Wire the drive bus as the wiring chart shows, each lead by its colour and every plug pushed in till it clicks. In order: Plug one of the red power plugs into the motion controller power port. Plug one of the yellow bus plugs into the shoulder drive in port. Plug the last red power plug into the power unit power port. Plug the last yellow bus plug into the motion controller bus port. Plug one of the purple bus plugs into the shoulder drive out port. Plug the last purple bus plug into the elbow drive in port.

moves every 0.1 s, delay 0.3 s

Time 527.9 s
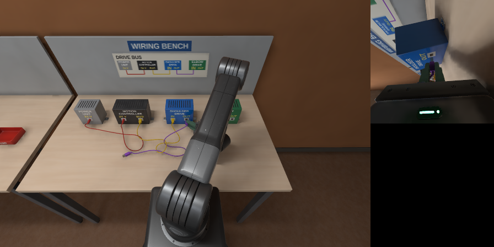C548 R504681416429516569502598480012e541581383 E500548

R500500504
R499500504
R499500504
R499500505
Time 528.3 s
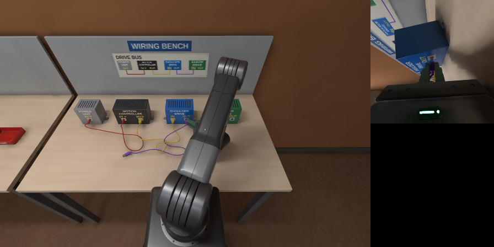C548 R504681418429516569503598480012e541582383 E500548

R500501506
R499500500500500500500
hold
R499499498
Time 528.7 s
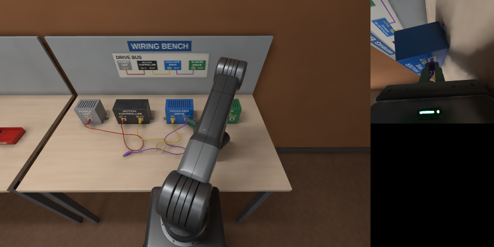C548 R504681419429516568502598480012e541582384 E500548

hold
hold
hold
hold
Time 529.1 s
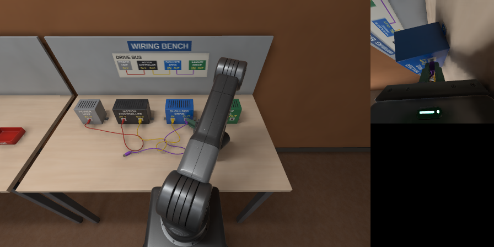C548 R504681419429516569502598480012e541582383 E500548

hold
R500499499500500500520
hold
hold
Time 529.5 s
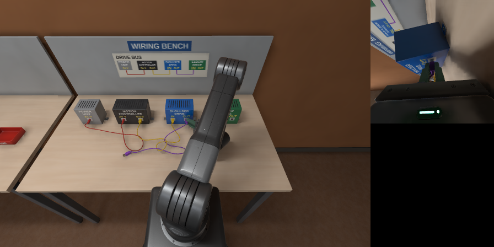C548 R504681419429516569502598480012e541582383 E500548

hold
hold
R499500499
R499500499501500499500
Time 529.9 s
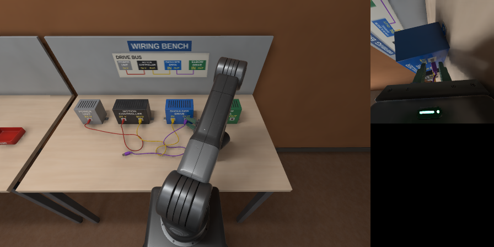C548 R504681419429516569502598480032e541582383 E500548

R500499498501499497500
R500499498501499494500
R501499498501498490500
R500500497502497487500
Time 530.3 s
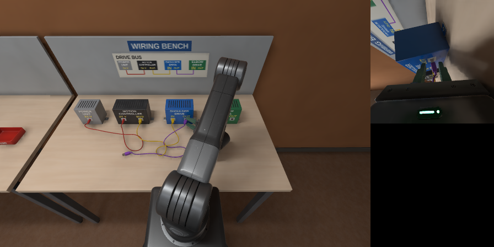C548 R504681419429517568504598481032e541582383 E500548

R501499497502497484500
R500499497502497482500
R499499498502497482500
R499500499502497482500
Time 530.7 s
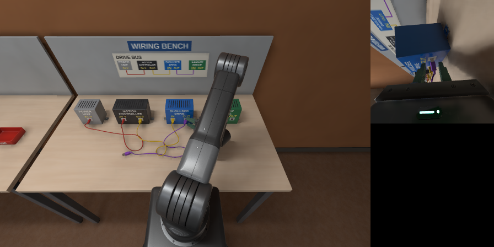C548 R505682418431528567523596484032e539575381 E500548

R499500499503498481500
R499499499503498481500
R498499499502498481500
R498500498502498481500
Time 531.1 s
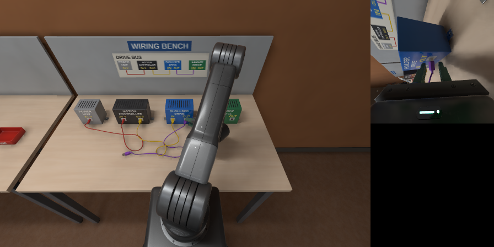C548 R505682418438544565549586489032e533566379 E500548

R498500499502498482500
R499499499502498482500
R499499499502498481500
R498499499503499481500
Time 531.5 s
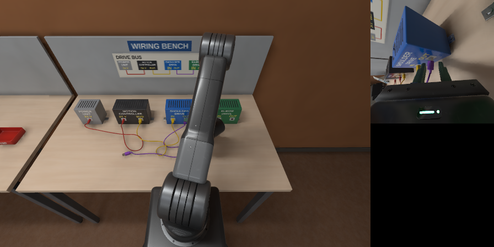C548 R504682418450557565571570494032e523558378 E500548

R498500499503499481500
R499500499502499481500
R499500500502500481500
R498500500503500481500
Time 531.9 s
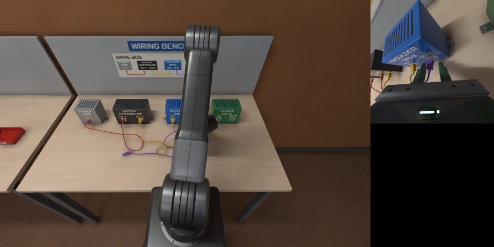C548 R504682417466566567588547498032e510553376 E500548

R498501501503499481500
R500502502502500482500
R500501502502500484500
R499501502502500487500
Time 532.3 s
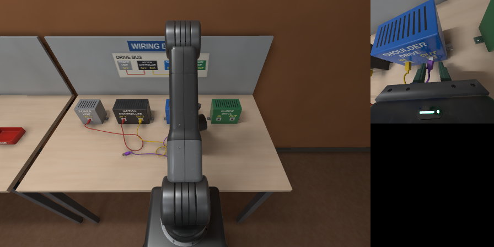C548 R503682417482570569597524500032e500550375 E500548

R500501502502501491500
R500501502501501495500
hold
hold
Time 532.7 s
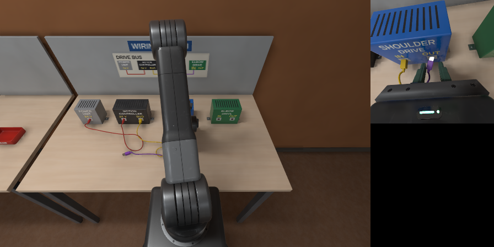C548 R503683418498571571600502501032e488550373 E500548

R501499500
hold
hold
R501501501
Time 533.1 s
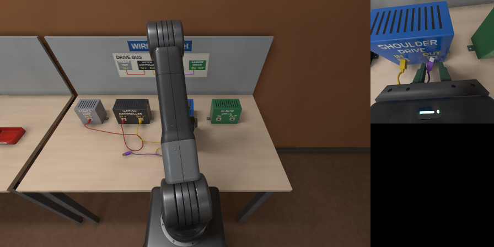C548 R503683418499571571600500501032e488550373 E500548

R501502501501501500500
R501502502500503500500
R500503502500504500500
R500502502
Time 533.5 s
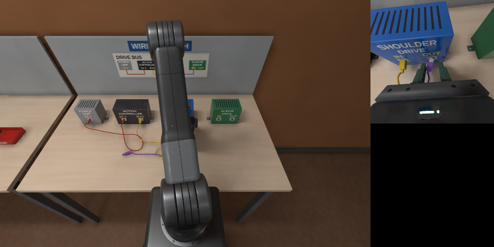C548 R503683419500570571600500500032e488550374 E500548

R500502501500502499500
hold
hold
hold
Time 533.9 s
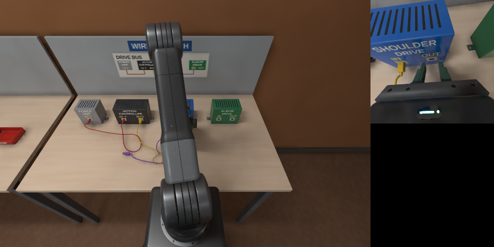C548 R503684420503570571600500496032e486551374 E500548

R500499500500500500468
hold
hold
hold
hold
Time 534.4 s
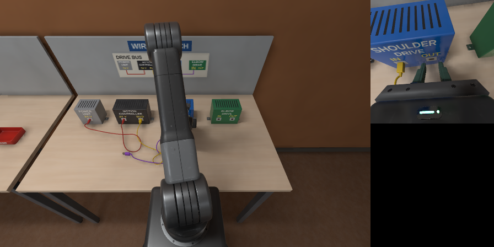C548 R503685420504571571600499495032e486551374 E500548

hold
hold
hold
hold
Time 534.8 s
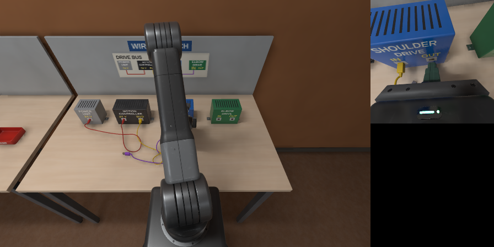C548 R503684420504571571600499495000e486551374 E500548

hold
R501499498
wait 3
R501499497499502501524
R501499493497504501500
R501498488494507501500
R499498484492510501500
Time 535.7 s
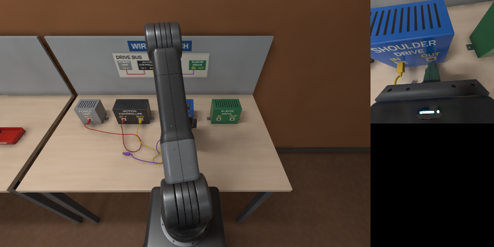C548 R504684419504571570600500494000e486551374 E500548

R495499483491511501500
R492502483490511502500
R489503484491510503500
R487504485492510503500
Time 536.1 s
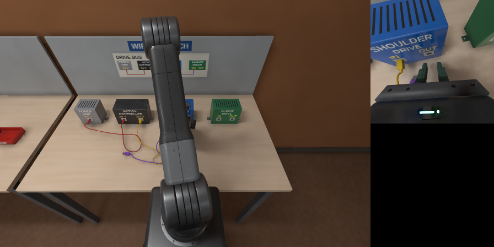C548 R503684414511577563599500483024e485547370 E500548

R486504485492509503500
R486504487493508503500
R487504491494507502500
R488503495496505502500
